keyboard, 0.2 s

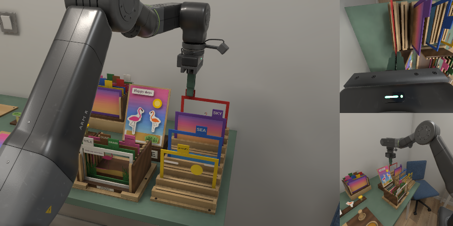R 76 300 854, 0 100 0, -26 0 -96, 2. Camera 518, 2 40 92, 100 -4 0

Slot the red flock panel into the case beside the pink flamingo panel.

> r8 x2
